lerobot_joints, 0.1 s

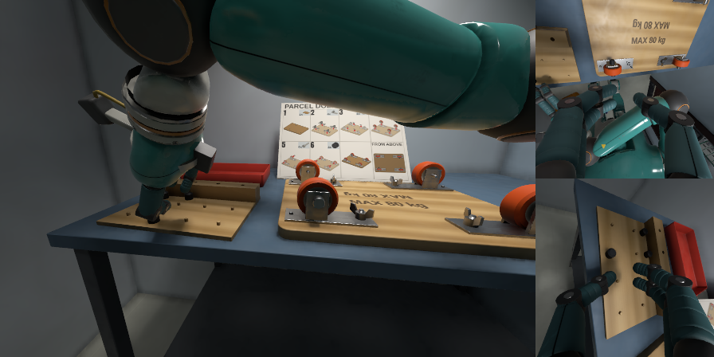R joints 99 19 -72 114 31 -83 111, 430 192 67, 56 47 -68, 81 -12 58, 22, tips 0 -21 145, 12 19 146, -12 19 146. L joints 140 39 -94 58 -40 94 -45, 528 -15 269, -24 -27 -93, -5 -96 29, 22, tips 0 21 145, 12 -19 146, -12 -19 147. Torso joints 401. Base. Camera 191 12 157, 96 12 -25, 13 -99 0
{"right_j1.pos": 98.8, "right_j2.pos": 19.1, "right_j3.pos": -72.0, "right_j4.pos": 113.8, "right_j5.pos": 31.4, "right_j6.pos": -83.0, "right_j7.pos": 110.7, "right_grip.pos": 18, "right_thumb_x.pos": 0.0, "right_thumb_y.pos": -20.5, "right_thumb_z.pos": 145.4, "right_index_x.pos": 11.5, "right_index_y.pos": 19.4, "right_index_z.pos": 146.5, "right_middle_x.pos": -11.5, "right_middle_y.pos": 18.8, "right_middle_z.pos": 146.2, "left_j1.pos": 139.6, "left_j2.pos": 38.6, "left_j3.pos": -93.6, "left_j4.pos": 57.9, "left_j5.pos": -39.9, "left_j6.pos": 93.8, "left_j7.pos": -44.9, "left_grip.pos": 18, "left_thumb_x.pos": 0.0, "left_thumb_y.pos": 20.5, "left_thumb_z.pos": 145.1, "left_index_x.pos": 11.5, "left_index_y.pos": -18.8, "left_index_z.pos": 146.4, "left_middle_x.pos": -11.5, "left_middle_y.pos": -19.1, "left_middle_z.pos": 146.7, "t1.pos": 401.0, "forward.pos": 0.0, "left.pos": 0.0, "turn_left.pos": 0.0}

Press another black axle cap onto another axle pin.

{"right_j1.pos": 93.0, "right_j2.pos": 14.3, "right_j3.pos": -70.4, "right_j4.pos": 110.3, "right_j5.pos": 21.6, "right_j6.pos": -80.7, "right_j7.pos": 121.7, "right_grip.pos": 18, "right_thumb_x.pos": 0.0, "right_thumb_y.pos": -20.3, "right_thumb_z.pos": 145.3, "right_index_x.pos": 11.5, "right_index_y.pos": 20.1, "right_index_z.pos": 146.6, "right_middle_x.pos": -11.5, "right_middle_y.pos": 19.4, "right_middle_z.pos": 146.1, "left_j1.pos": 139.6, "left_j2.pos": 38.7, "left_j3.pos": -93.6, "left_j4.pos": 58.0, "left_j5.pos": -39.9, "left_j6.pos": 93.7, "left_j7.pos": -44.9, "left_grip.pos": 18, "left_thumb_x.pos": 0.0, "left_thumb_y.pos": 20.6, "left_thumb_z.pos": 145.1, "left_index_x.pos": 11.5, "left_index_y.pos": -18.2, "left_index_z.pos": 146.6, "left_middle_x.pos": -11.5, "left_middle_y.pos": -19.0, "left_middle_z.pos": 146.8, "t1.pos": 401.0, "forward.pos": -0.1, "left.pos": -0.1, "turn_left.pos": 0.0}
